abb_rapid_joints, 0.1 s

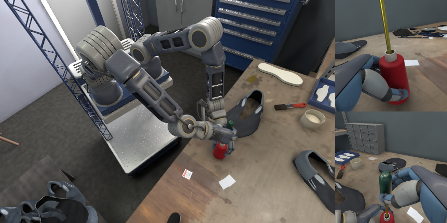R joints 2 41 18 96 -95 -30 116, 766 128 231, -19 71 -68, 97 26 1, 16, tips 13 25 105, 21 54 105, 5 54 105, -9 36 47. L joints 19 58 7 111 137 48 -124, 766 129 48, 26 -64 -72, -96 -25 -12, 45, tips 13 -9 105, 18 -67 105, 3 -67 105, -10 -65 102. Torso joints 505. Camera 942 -233 828, -52 32 -79, 61 79 -8
T_ROB_R: MoveAbsJ [1.7,41.4,17.6,96.1,-94.5,-30.0,115.6], vmax, fine, tool0;
T_ROB_R: g_MoveTo 16.2;
T_ROB_R: Set_thumb [13.1,25.2,104.7];
T_ROB_R: Set_index [20.5,54.1,105.4];
T_ROB_R: Set_middle [4.9,53.9,105.3];
T_ROB_R: Set_ring [-8.6,35.9,46.7];
T_ROB_L: MoveAbsJ [19.3,57.6,7.3,111.2,137.3,47.6,-124.3], vmax, fine, tool0;
T_ROB_L: g_MoveTo 44.9;
T_ROB_L: Set_thumb [13.3,-9.5,104.6];
T_ROB_L: Set_index [17.8,-66.9,105.2];
T_ROB_L: Set_middle [3.1,-67.2,105.3];
T_ROB_L: Set_ring [-10.2,-65.0,102.0];
Set_torso [504.6];

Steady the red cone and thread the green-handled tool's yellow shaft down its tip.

T_ROB_R: MoveAbsJ [2.1,43.2,18.2,96.4,-92.0,-29.6,111.7], vmax, fine, tool0;
T_ROB_R: g_MoveTo 1.7;
T_ROB_R: Set_thumb [15.2,46.5,96.8];
T_ROB_R: Set_index [18.2,43.2,101.7];
T_ROB_R: Set_middle [4.6,44.6,101.7];
T_ROB_R: Set_ring [-8.6,35.7,47.0];
T_ROB_L: MoveAbsJ [19.3,57.7,7.3,111.2,137.3,47.7,-124.3], vmax, fine, tool0;
T_ROB_L: g_MoveTo 30.4;
T_ROB_L: Set_thumb [12.6,-32.5,100.6];
T_ROB_L: Set_index [17.1,-54.8,103.3];
T_ROB_L: Set_middle [3.7,-59.6,104.1];
T_ROB_L: Set_ring [-10.5,-62.3,101.3];
